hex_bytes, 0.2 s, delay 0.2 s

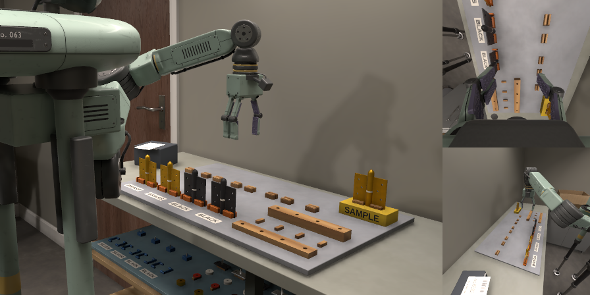R 61 210 1199, 0 100 0, 74 0 68, 80. Base. Camera 425, 0 21 98, 100 -2 0

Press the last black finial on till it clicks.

7FF7FF7FB800800800000800800800
